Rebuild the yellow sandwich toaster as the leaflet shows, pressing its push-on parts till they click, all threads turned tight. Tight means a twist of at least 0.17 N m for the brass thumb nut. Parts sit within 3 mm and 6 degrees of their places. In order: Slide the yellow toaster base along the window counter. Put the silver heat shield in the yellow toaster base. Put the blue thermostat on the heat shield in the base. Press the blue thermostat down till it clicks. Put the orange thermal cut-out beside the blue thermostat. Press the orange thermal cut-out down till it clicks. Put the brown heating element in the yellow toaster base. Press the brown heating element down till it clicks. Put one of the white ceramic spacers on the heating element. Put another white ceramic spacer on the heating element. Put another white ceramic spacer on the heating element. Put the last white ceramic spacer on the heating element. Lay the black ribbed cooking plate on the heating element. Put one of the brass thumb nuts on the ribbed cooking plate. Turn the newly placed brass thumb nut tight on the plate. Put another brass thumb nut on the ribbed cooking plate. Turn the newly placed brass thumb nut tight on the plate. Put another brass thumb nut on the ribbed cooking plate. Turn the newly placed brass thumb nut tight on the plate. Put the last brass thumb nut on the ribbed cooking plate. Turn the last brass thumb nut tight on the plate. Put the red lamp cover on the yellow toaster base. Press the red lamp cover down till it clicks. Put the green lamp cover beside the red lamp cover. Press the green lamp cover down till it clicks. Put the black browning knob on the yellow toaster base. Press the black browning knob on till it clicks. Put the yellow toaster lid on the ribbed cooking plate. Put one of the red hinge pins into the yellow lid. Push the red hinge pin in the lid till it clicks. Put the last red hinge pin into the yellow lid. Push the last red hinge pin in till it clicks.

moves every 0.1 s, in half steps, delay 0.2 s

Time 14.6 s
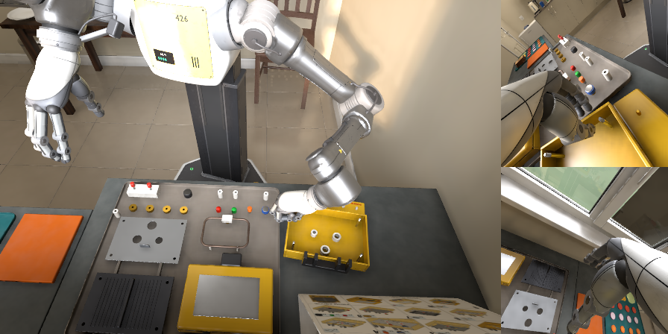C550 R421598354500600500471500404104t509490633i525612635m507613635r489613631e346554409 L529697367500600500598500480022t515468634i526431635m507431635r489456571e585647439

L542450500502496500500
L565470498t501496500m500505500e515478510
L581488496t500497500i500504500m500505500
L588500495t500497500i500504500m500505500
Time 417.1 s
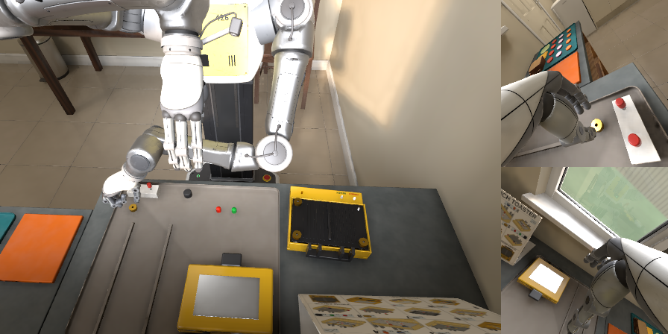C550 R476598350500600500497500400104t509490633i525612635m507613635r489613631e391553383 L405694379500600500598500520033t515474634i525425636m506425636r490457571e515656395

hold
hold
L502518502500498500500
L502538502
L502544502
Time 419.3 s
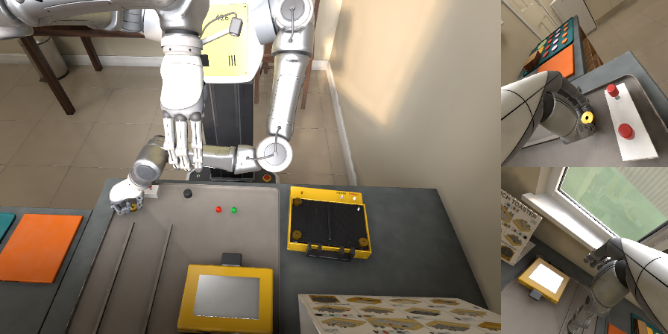C550 R476598350500600500497500400104t509490633i525612635m507613635r489613631e391553383 L406704379500600500598500521016t516467634i526434636m506435635r490457568e516660398

L500458502t501488496r500500497
L502460502t501488496r500499497
L502474502
Lt501488497r500499497
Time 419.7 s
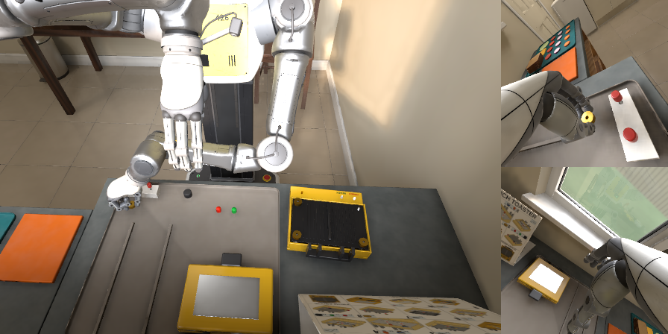C550 R476598350500600500497500400104t509490633i525612635m507613635r489613631e391553383 L406697379500600500598500521016t516466634i526434636m506435635r490457565e516657396

hold
hold
L508476501t501488497r499499499
L518452503500496500500
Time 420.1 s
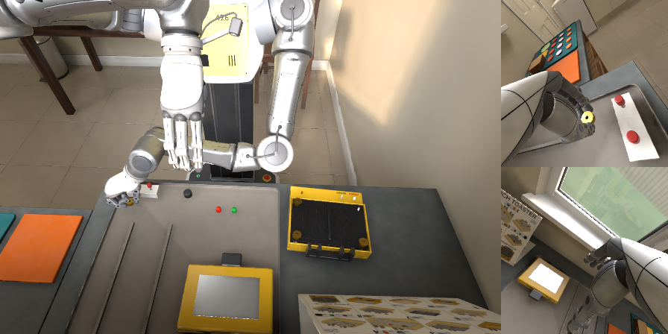C550 R476598350500600500497500400104t509490633i525612635m507613635r489613631e391553383 L406695379500600500598500521016t516467634i526434636m506435635r489455562e516657395

L542436502502488500500
L571436501500480500500t501487497r500499499
L591446498500474500500
L603462500500472500500
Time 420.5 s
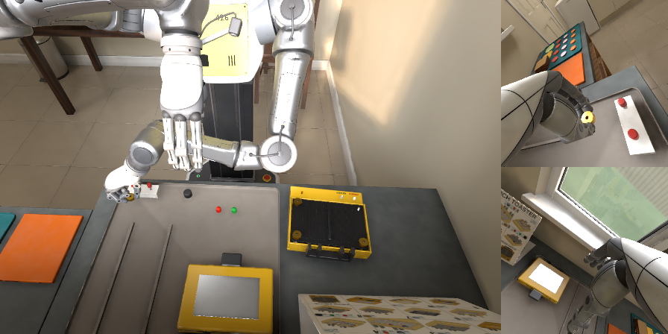C550 R476598350500600500497500400104t509490633i525612635m507613635r489613631e391553383 L410687379500600500597500525016t516467634i526434636m506435635r489454561e520655394

L609478498500472498500
L611492499500470498500
L611498499500470498500
L611500501502470498500
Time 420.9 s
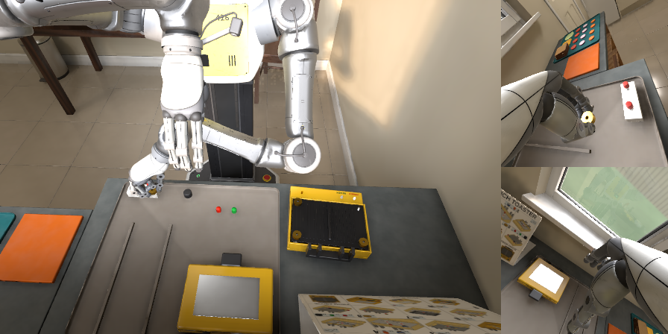C550 R477598350500600500497500400104t509490633i525612635m507613635r489613631e391553383 L434678378500600500589501546016t516467635i526434636m506435635r489454560e541660397

L613500499502470498500
L611502499500472498500e589504540
L611500499500472498500
L611500499500470498500
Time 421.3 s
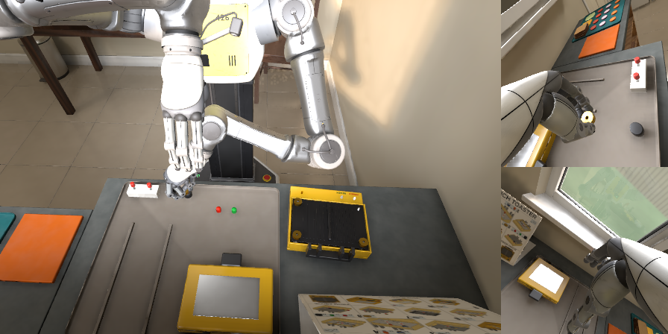C550 R477598350500600500497500400104t509490633i525612635m507613635r489613631e391553383 L458678377499600500577501564016t516467635i526434636m506435635r489454560e560663406

L611500499500470498500
L611500499500470498500
L611502501500470498500
L609502500500470498500
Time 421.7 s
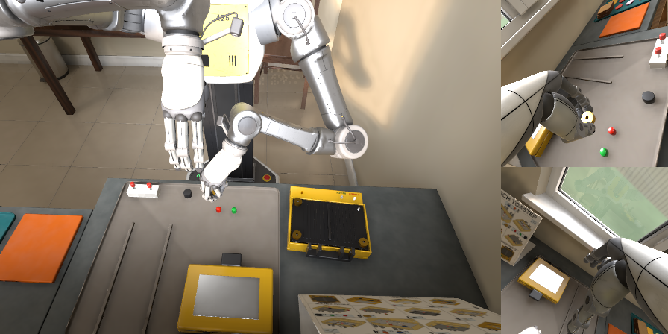C550 R477598350500600500497500400104t509490633i525612635m507613635r489613631e391553383 L479678376499600500563501578016t516467635i526434636m506435635r489454560e574663415

L600498497500474498500e523534588
L592496496498476498500e432610625
L597500499501474496500e373634632
L607504502501470496500e376598609
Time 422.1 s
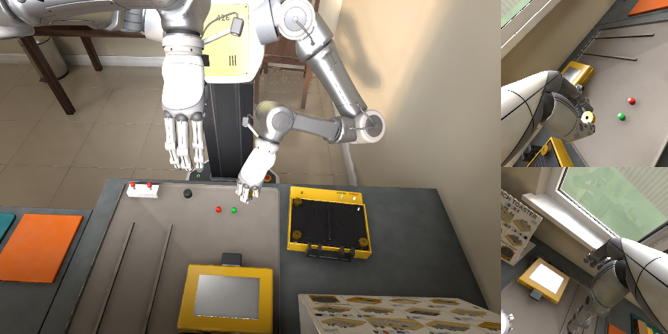C550 R477598350500600500497500400104t509490633i525612635m507613635r489613631e391553383 L501678375499600500546501589016t516467635i526434636m506435635r489454560e587664431

L611504503501470496500e426550576
L613504501501470496500e484514550
L613502499501470496500e519498535
L613500499501470496500t501487496m500503499
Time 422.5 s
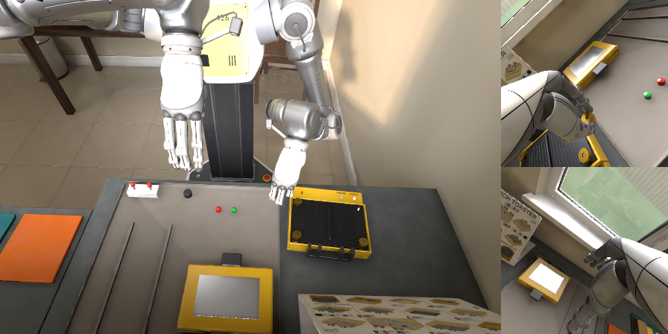C550 R476598350500600500497500400104t509490633i525612635m507613635r489613631e391553383 L524678375498600500527500596016t516467635i526434636m506435635r489454560e566684455

L609500500500470498500
L609500500500470498500
L609500498498470498500
L609502498498472498500
